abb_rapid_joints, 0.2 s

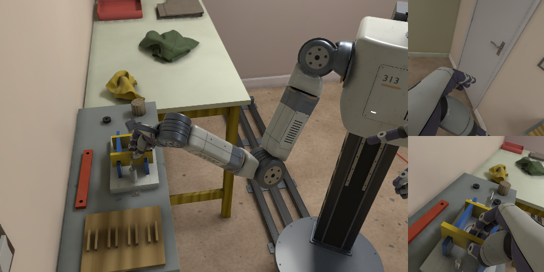R joints 26 9 44 106 -55 -98 79, 357 -651 88, 23 -40 -89, -79 -62 7, 4, tips 17 40 123, 23 60 124, 5 58 122, -10 40 66, -21 39 60. L joints 95 25 -70 138 45 -97 148, 433 -48 358, 36 -75 -56, -91 -42 -3, 96, tips 15 12 123, 21 -106 124, 4 -106 125, -13 -107 122, -28 -104 102. Torso joints 698. Base. Camera 999 -171 811, -71 -29 -64, -38 92 1
T_ROB_R: MoveAbsJ [26.0,9.5,44.2,105.9,-55.3,-97.7,79.1], vmax, fine, tool0;
T_ROB_R: g_MoveTo 4.4;
T_ROB_R: Set_thumb [17.4,39.6,122.7];
T_ROB_R: Set_index [22.6,59.8,124.1];
T_ROB_R: Set_middle [4.9,58.3,122.1];
T_ROB_R: Set_ring [-10.0,40.1,66.3];
T_ROB_R: Set_little [-21.5,39.1,60.1];
T_ROB_L: MoveAbsJ [95.4,25.2,-70.0,137.8,45.0,-97.3,147.8], vmax, fine, tool0;
T_ROB_L: g_MoveTo 96.0;
T_ROB_L: Set_thumb [15.0,12.0,123.1];
T_ROB_L: Set_index [21.1,-105.6,124.2];
T_ROB_L: Set_middle [4.0,-106.2,125.3];
T_ROB_L: Set_ring [-12.6,-106.9,121.5];
T_ROB_L: Set_little [-28.2,-104.4,102.2];
Set_torso [698.0];
Set_base [0.0,0.0,0.0];

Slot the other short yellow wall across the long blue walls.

T_ROB_R: MoveAbsJ [26.3,9.7,44.2,105.1,-55.2,-97.4,79.3], vmax, fine, tool0;
T_ROB_R: g_MoveTo 0.0;
T_ROB_R: Set_thumb [18.7,57.1,115.4];
T_ROB_R: Set_index [20.8,50.5,121.1];
T_ROB_R: Set_middle [4.6,51.4,118.9];
T_ROB_R: Set_little [-21.1,38.3,59.6];
T_ROB_L: MoveAbsJ [95.4,25.2,-70.0,137.7,45.0,-97.3,147.8], vmax, fine, tool0;
Set_base [0.1,0.1,0.0];
